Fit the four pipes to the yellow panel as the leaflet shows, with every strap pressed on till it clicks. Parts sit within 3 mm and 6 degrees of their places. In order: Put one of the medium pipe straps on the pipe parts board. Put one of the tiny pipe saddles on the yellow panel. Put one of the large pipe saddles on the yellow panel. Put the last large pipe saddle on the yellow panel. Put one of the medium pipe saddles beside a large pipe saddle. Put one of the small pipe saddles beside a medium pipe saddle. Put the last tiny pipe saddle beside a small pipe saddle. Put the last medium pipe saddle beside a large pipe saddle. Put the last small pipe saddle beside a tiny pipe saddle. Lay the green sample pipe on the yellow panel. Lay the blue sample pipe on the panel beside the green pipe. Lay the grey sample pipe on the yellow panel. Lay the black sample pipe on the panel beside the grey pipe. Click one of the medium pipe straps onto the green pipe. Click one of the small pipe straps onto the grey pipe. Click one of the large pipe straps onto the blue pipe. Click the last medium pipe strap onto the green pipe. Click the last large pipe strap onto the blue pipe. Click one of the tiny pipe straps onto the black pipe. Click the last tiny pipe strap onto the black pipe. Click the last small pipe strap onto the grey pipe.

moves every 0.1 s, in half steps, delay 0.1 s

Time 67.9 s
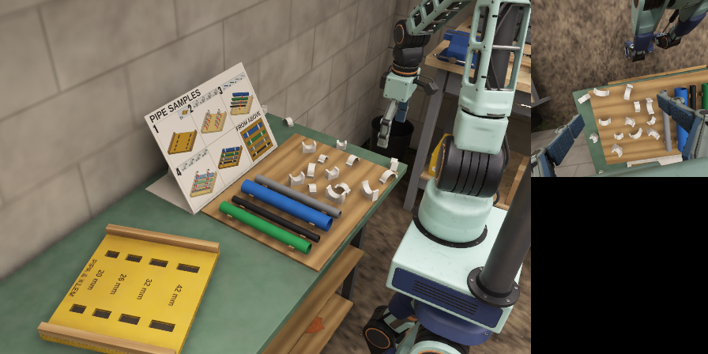C538 R586682536500600500450500413138e602555471

hold
B500498500
B501494500
B503488500
B504482500
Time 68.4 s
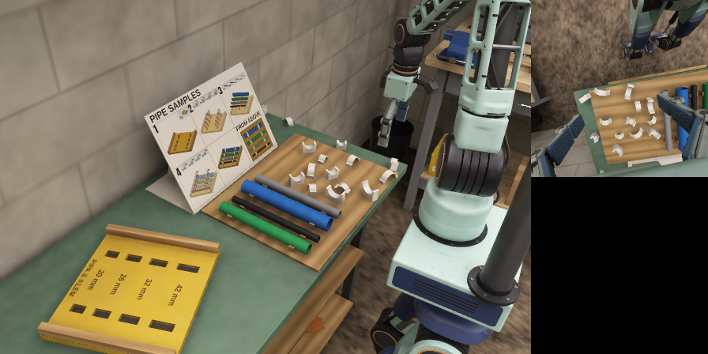C538 R587682537500600500450500413138e602555472

B505476500
B506472500
B507469501
B508466501
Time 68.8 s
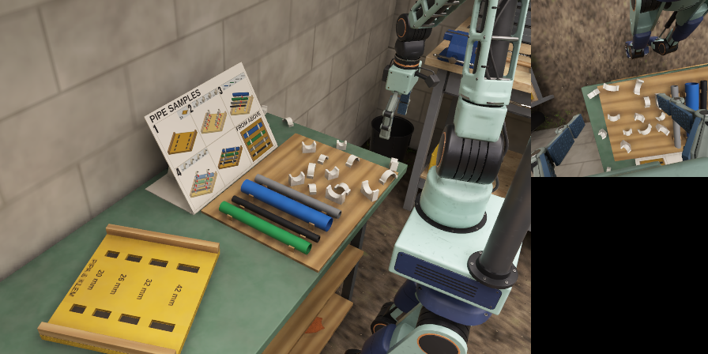C538 R590682548500600500450500413138e605555481

B508464500
B507465500
B507466500
B507468500
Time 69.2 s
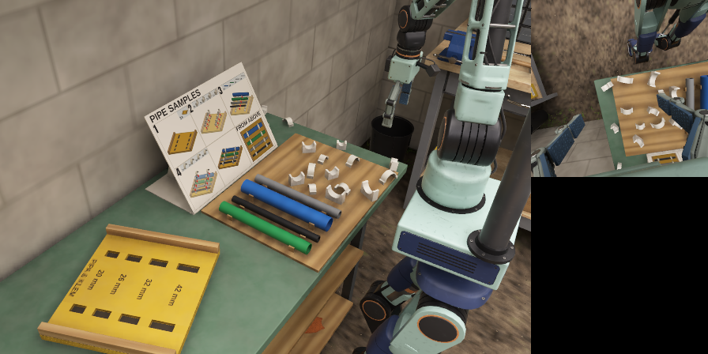C538 R595682563500600500451500413138e610555496

B507471500
B506475501
B504479501
B503485500
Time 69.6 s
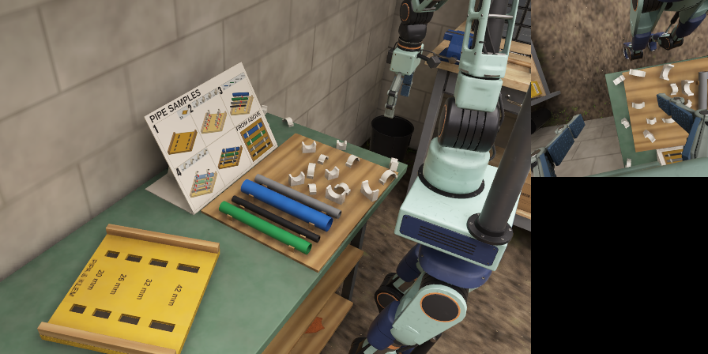C538 R598682575500600500451500413138e614555509

B502491500
hold
hold
hold
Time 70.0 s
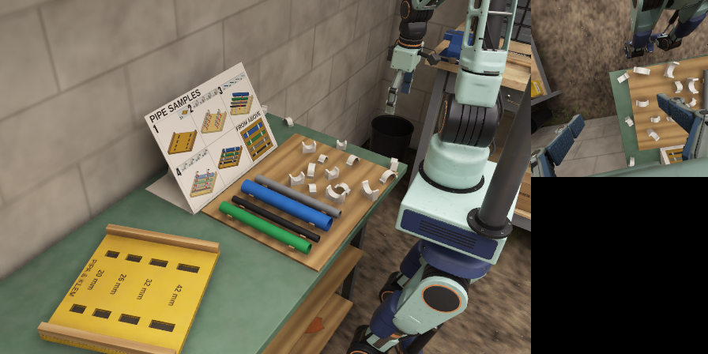C538 R600682578500600500451500413138e615555513

hold
R498500502500500500460
R480500511500498502460
R455500523502494502460
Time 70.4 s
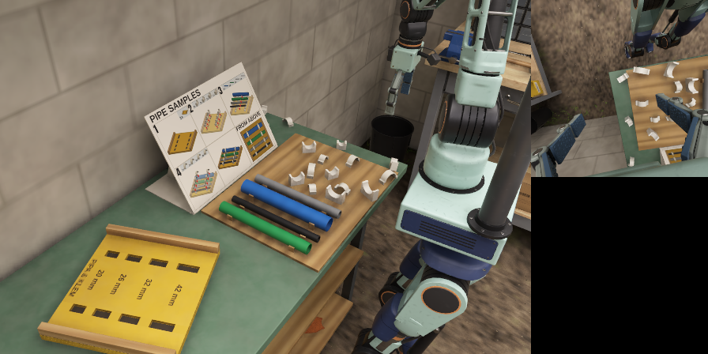C538 R599682578500600500451500413131e615555513

R433500535503492505460
R416500542503490505460
R408500549503490507466
R402502552505490507500
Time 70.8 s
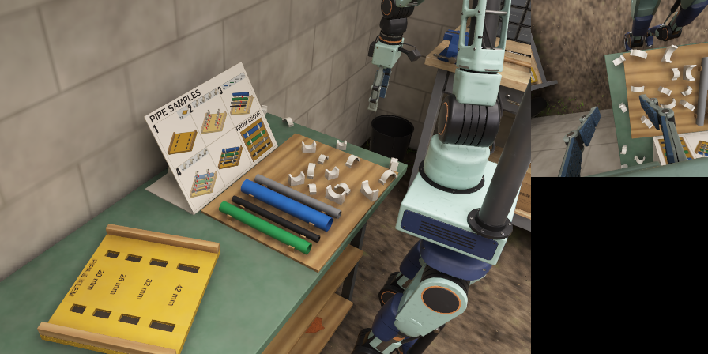C538 R583682586496600501457500410076e613557520

R400502552505488507500
R400500552505488509500
R402500552505488509500
R402500552505488509500
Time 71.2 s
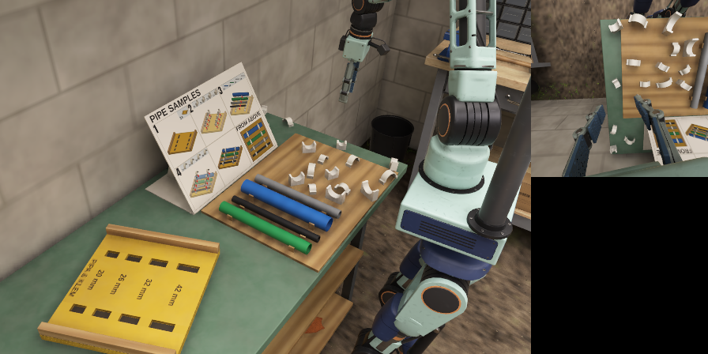C538 R562682597491600503464500407064e608563531

R400500550505490509500e473540552
R400502552503490509500
R402506552503488509500
R402512550505488509500
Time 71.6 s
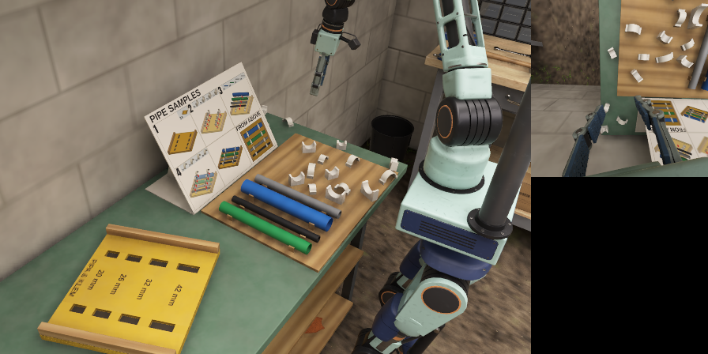C538 R540682607485599503472499404064e601572543

R404518550505490509500
R404526550505490509500
R408542549505488507500
R415554544503490507500
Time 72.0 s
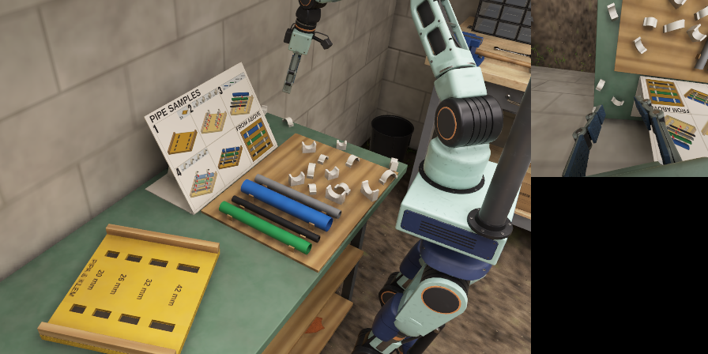C538 R519687618479598503481499402064e590586553

R424568538503492507500
R438582532503494507500
R455590523503494507500
R471588517503496505500
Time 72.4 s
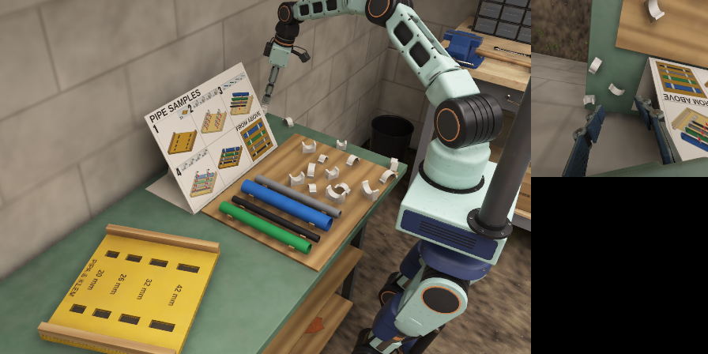C538 R503703625476597502487499401064e578606561

R486576510
R493558505
R500532502
hold
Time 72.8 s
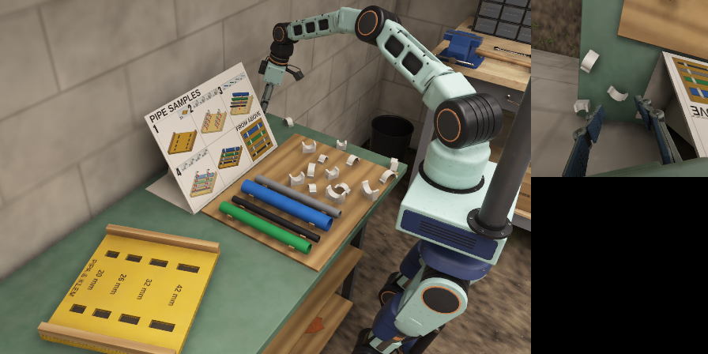C538 R500718627475597502488499401064e573619564

hold
hold
R500516502500502500500
R498534502500504500500
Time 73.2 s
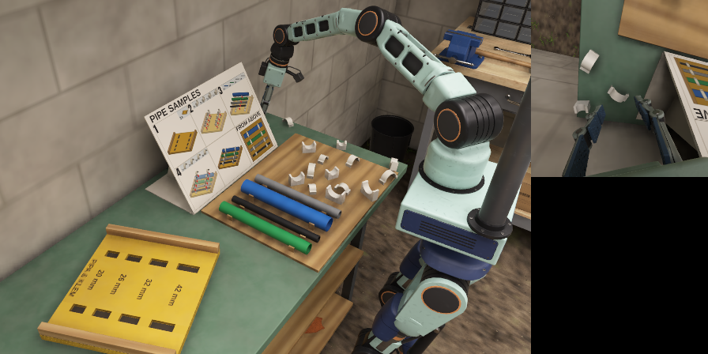C538 R500718627474597503487500401064e574619564

R498544500
R500544500
R500534500
R500526498
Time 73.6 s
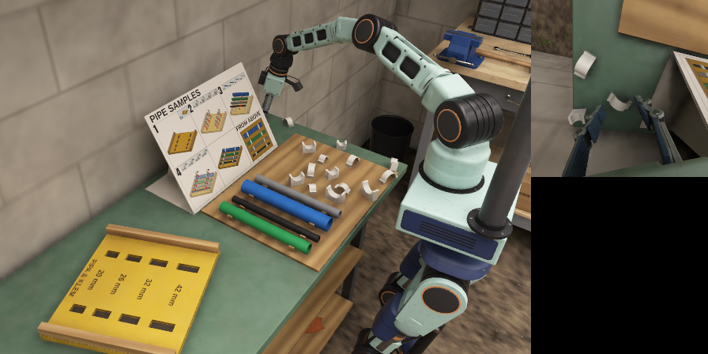C538 R500727627474597503486500401064e572625564

R498512500
R500504500
hold
R500500500502500500460
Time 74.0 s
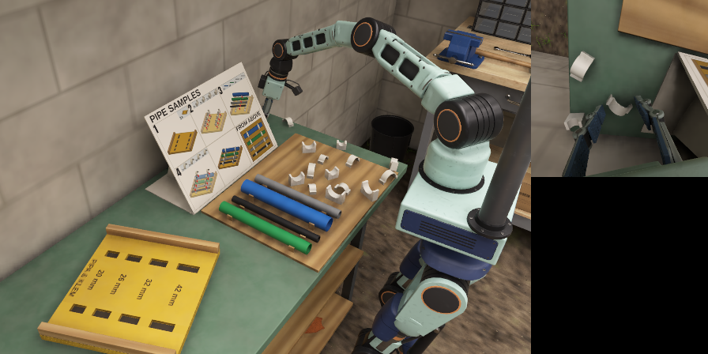C538 R500729627474597503486500401064e572627564

R500500500500500500460
R500500500500500500460
R500500500500500500460
R502500500500502500467
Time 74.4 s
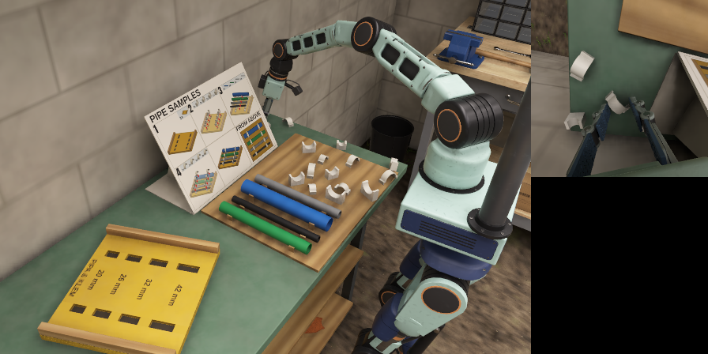C538 R500729627474597504486500401036e572627564

hold
hold
hold
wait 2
R500480498
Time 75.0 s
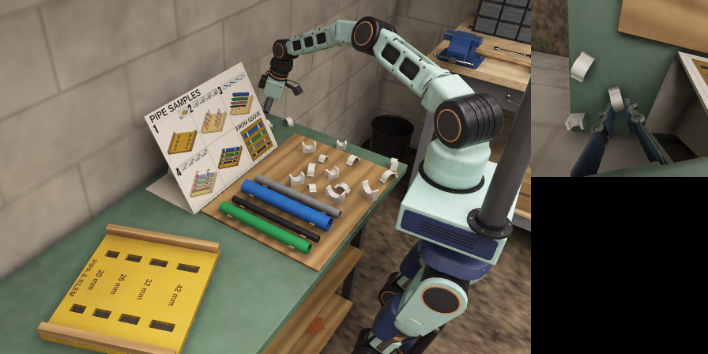C538 R500729627474597504485500401019e572626564

R505460497
R524444488500498500500
R545442473e551418499
R562450456498496500500
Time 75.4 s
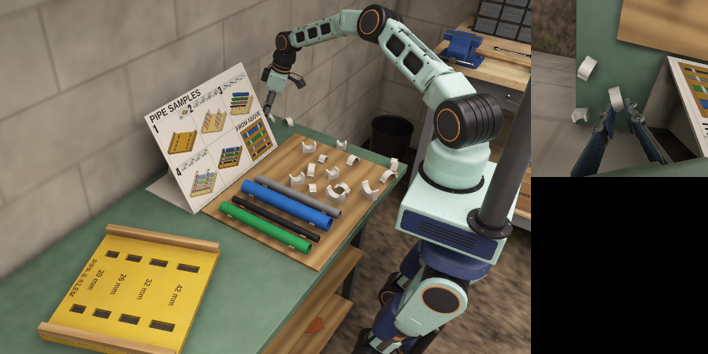C538 R504721625474596505486501401019e575618564

R569466443498496500500
R565478430498494500500
R559486419498494500500
R540494409498494500500
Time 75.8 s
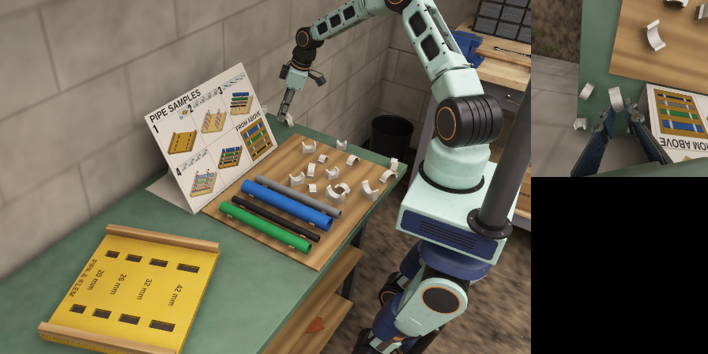C538 R518713612473596504489501401019e588598561

R523498404496494499500
R503500401496494497500
R486500402498494498500
R473500410
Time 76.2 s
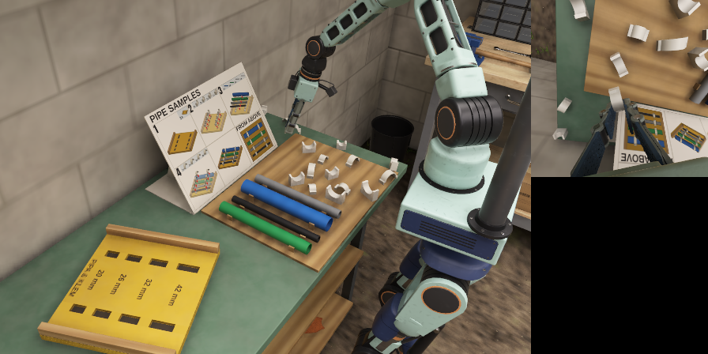C538 R522713591474596502493500400019e593586554

R469500422500496500500
R470500438
R475500455498498500500
R486500477498498500500
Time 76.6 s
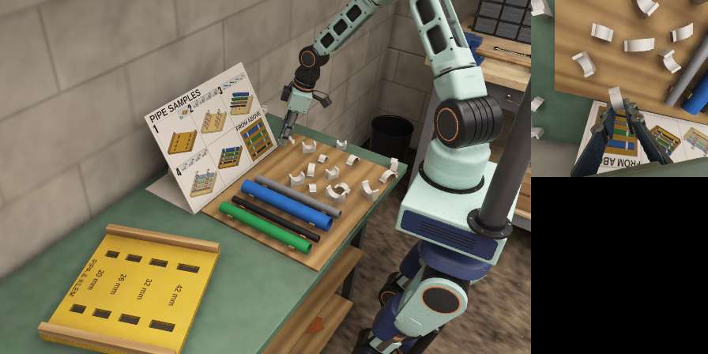C538 R516713575474597502496501400019e586580547

hold
R500500500
hold
R500504500
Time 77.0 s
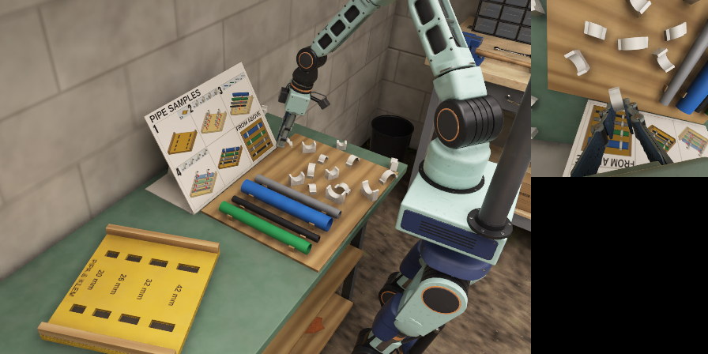C538 R515713574474597501496500400019e585580546

R498526500
R498546500
R496550497
R498540498
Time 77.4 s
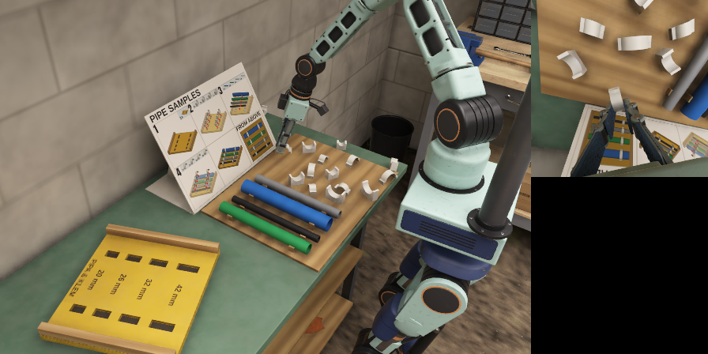C538 R514720573474597501496500400019e583583548

R500526500
R500516500
R500512500
R500514500
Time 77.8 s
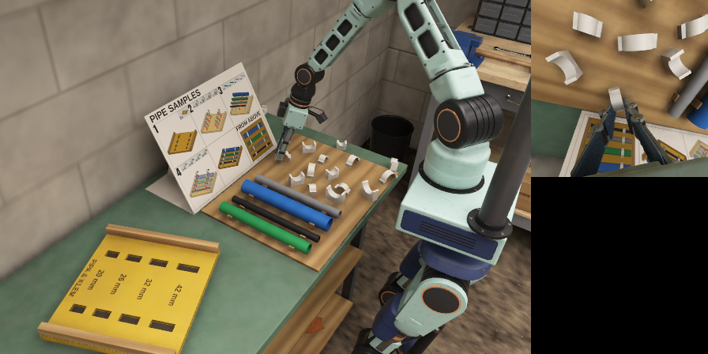C538 R514725573474597501496500400019e580587550

R502514500
R502512500
hold
hold
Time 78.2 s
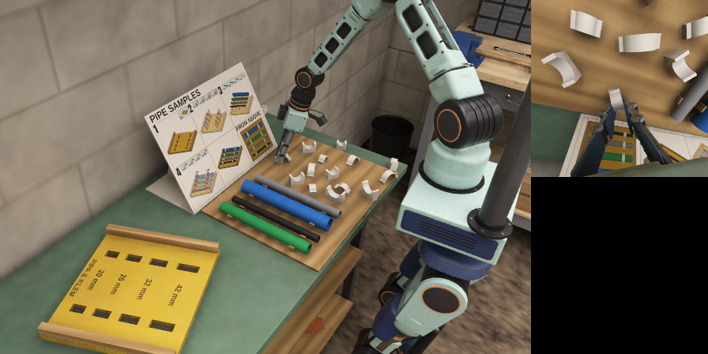C538 R514727573474596501496500400019e579588551

R500502500
R500498500500500500515
R500498500500500500507
R500498500
hold
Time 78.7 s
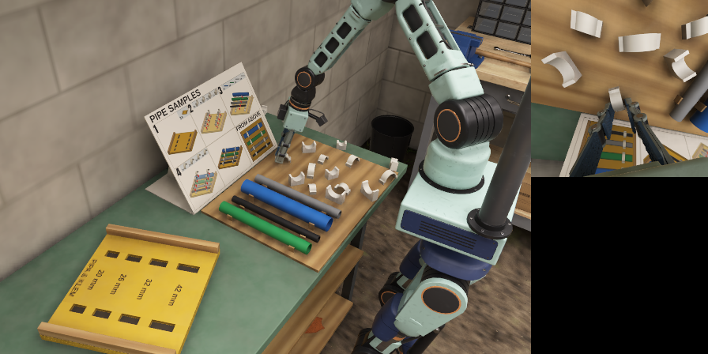C538 R514727573474596501496500400027e579588551

R500496500
R500476500
R503458507
R517458533500504502500
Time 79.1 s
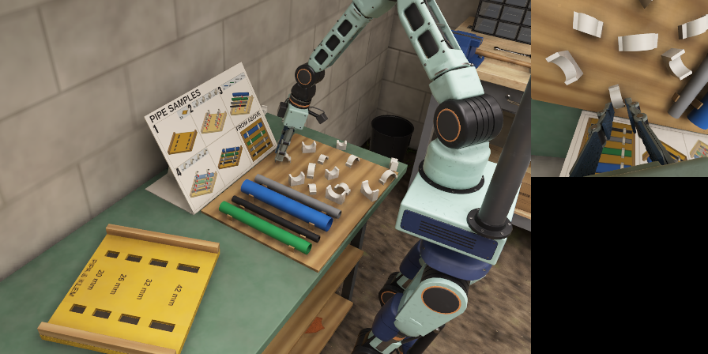C538 R514723574474596501496500400027e580587550

R530470562499508506500
R538482588499510508500
R536490599500512510519
R527498602502514511500
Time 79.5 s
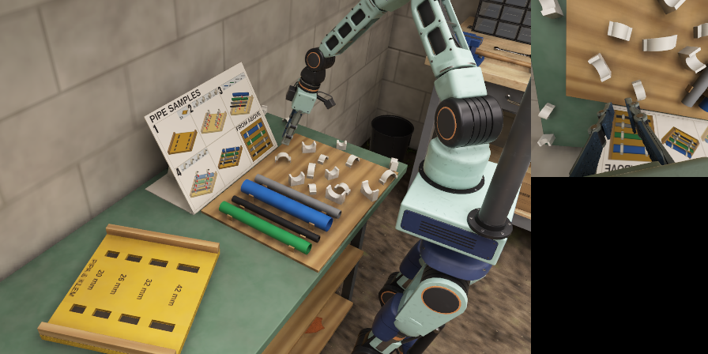C538 R521717589470595503490500400027e590585553

R518500607502514511500
R504500608502514511500
R493500608502514511500
R480500606504514511500
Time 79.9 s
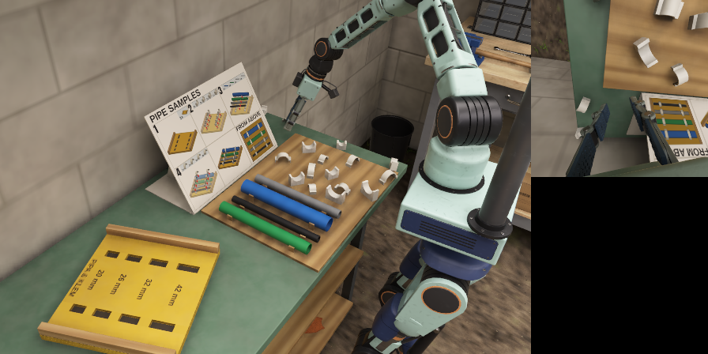C538 R523717612463593507480499402046e599594561

R470500604504514511500
R457500598505514509500
R447500594507514509500
R441500585507514509500
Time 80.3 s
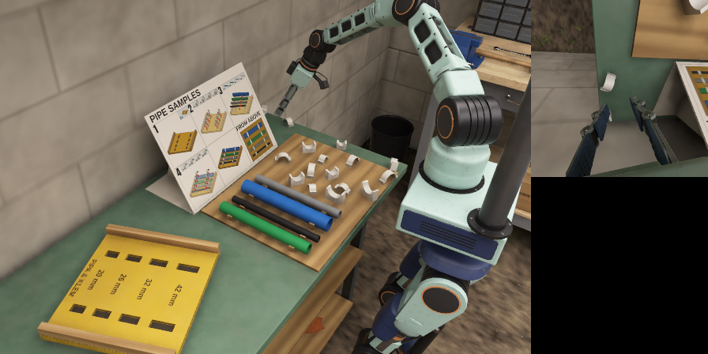C538 R515717634457590512470499405046e596608567

R440498575505512509500
R448498556505510507500
R458500542505508505500
R474500522
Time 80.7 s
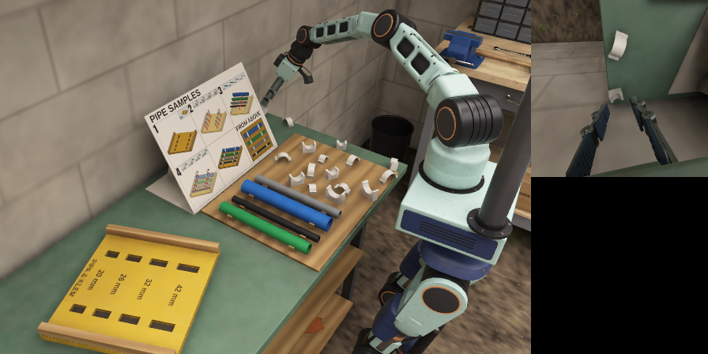C538 R504717649454587518462499407046e586624569

R491500507
hold
hold
R500516500
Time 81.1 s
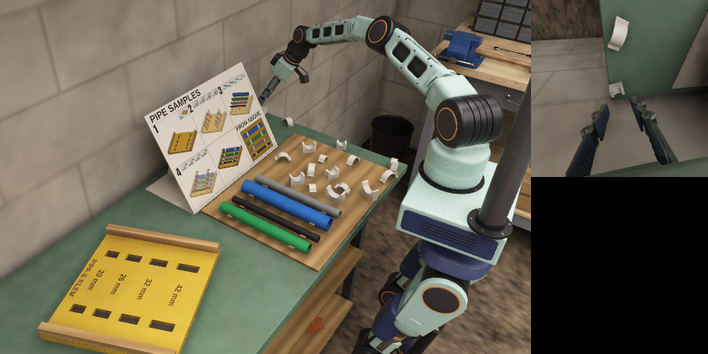C538 R502717650454586519461500408046e582628569

R500530502
R500538500
R500538500
R500530500
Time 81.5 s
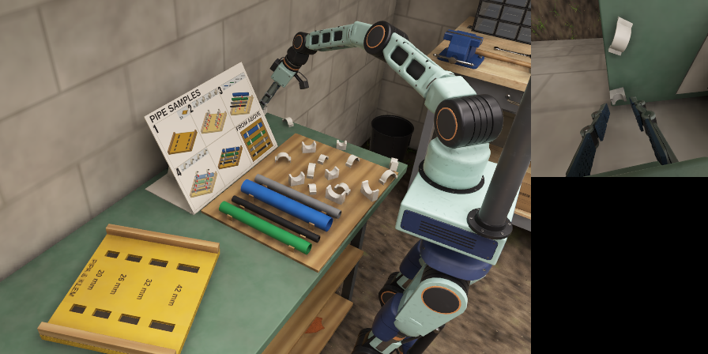C538 R502723650454586519461500408046e582632569

R498522500
R498510500
R500504500
hold
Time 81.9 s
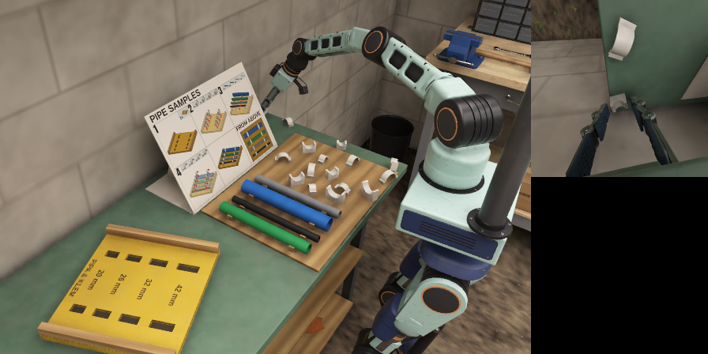C538 R502727650453586519461500408046e581636569

R500500500500500500476
hold
hold
hold
hold
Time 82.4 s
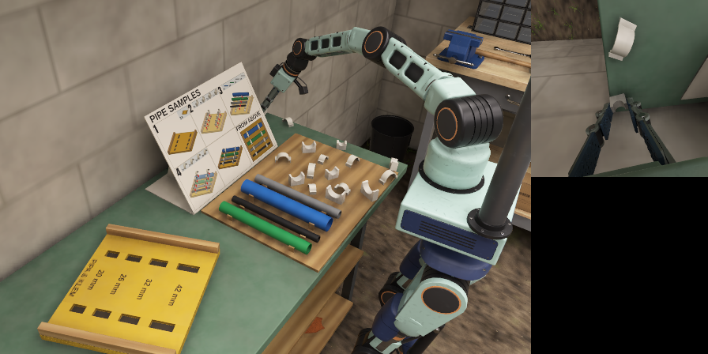C538 R502727650453586519461500408032e581636569

hold
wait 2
R500478500
R502452500
R504426499
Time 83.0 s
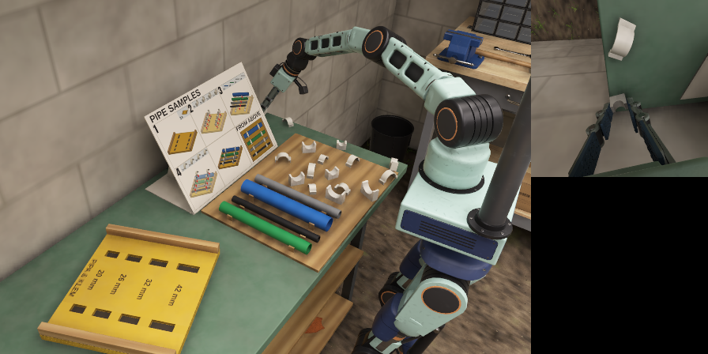C538 R502726650453586519461500408031e582634569

R507416495
R515404493
R524402488e536422490
R538408478e553414485
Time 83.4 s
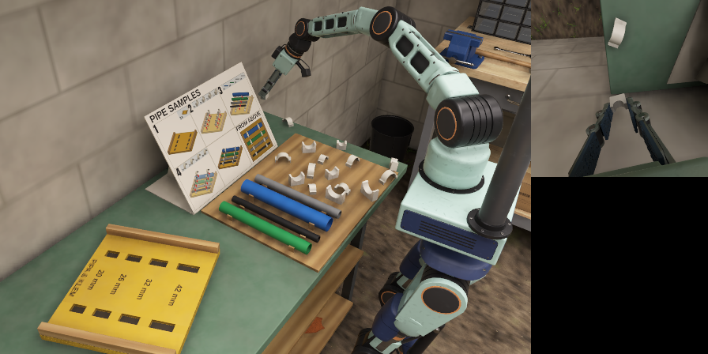C538 R504708650454586520461500408031e585619568

R554422469
R570448457
R582472449
R582492449
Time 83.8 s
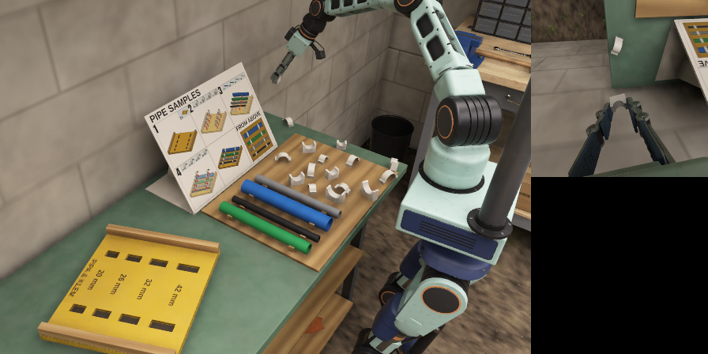C538 R515691643454586520461501408031e598600564

R577498454
R561502464
R548502472
R525502484
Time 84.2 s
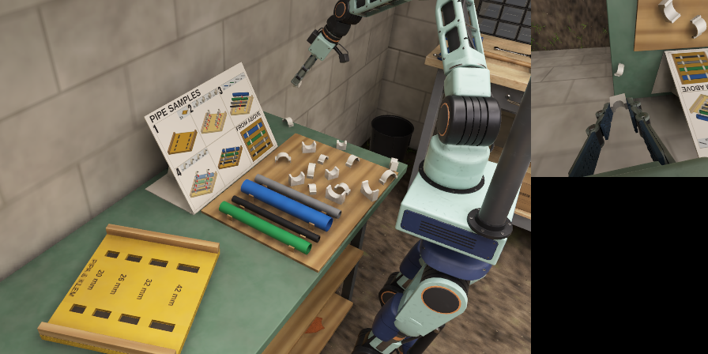C538 R531690634453586520461501408031e612588558

hold
hold
hold
hold
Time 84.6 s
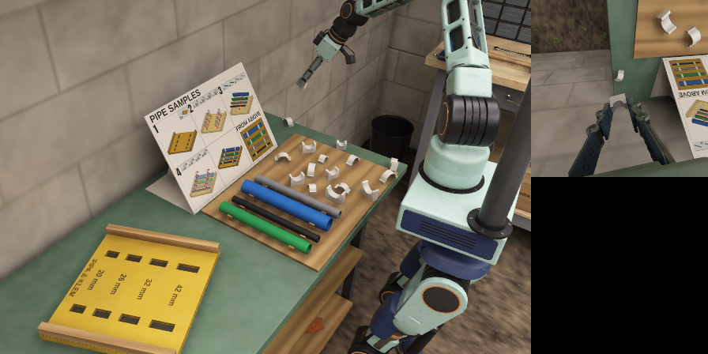C538 R534690632454586519462500408031e615587557

B500502500
B500506500
B501511500
B502515500
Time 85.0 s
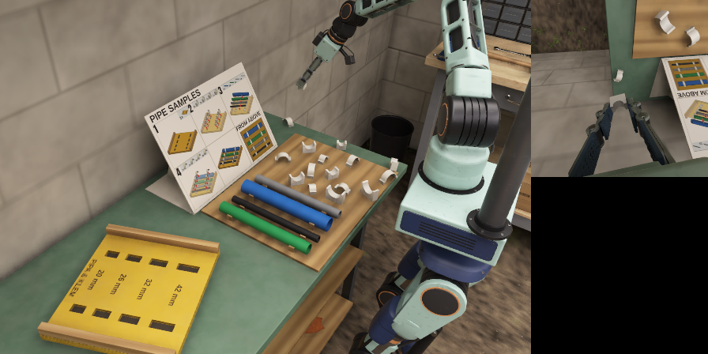C538 R534690630454586519462500408031e614587556

B502519500
B502522500
B502526500
B502529499
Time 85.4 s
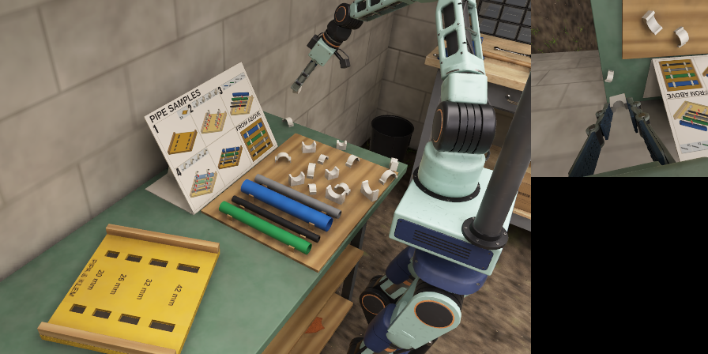C538 R529690623454586519462500408031e609587550

B503532499
B503534500
B503535500
B503536500
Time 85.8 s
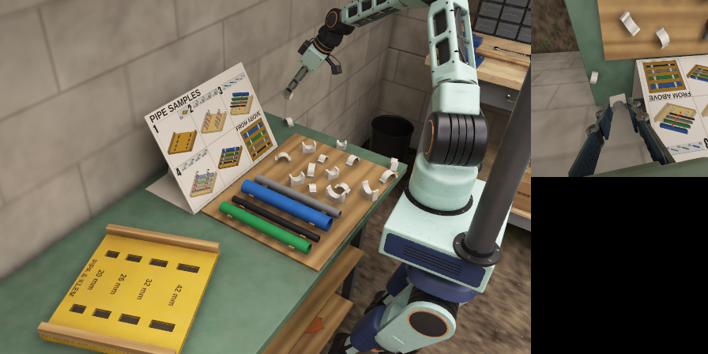C538 R521690612454586519462500408031e602587539

B503537500
B503537500
B504538499
B504538499
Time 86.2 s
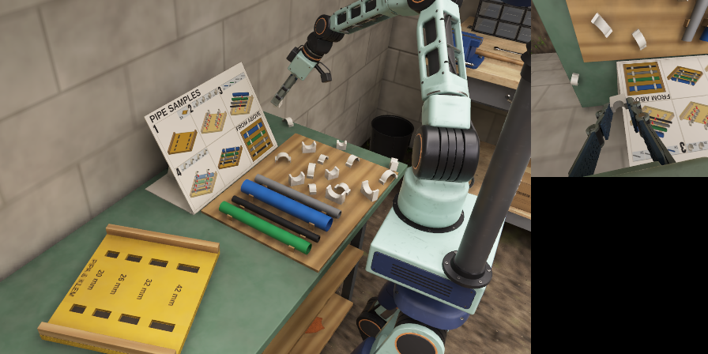C538 R512690598454586519462500408031e593587526

B503536500
B503534500
B503532500
B503530500
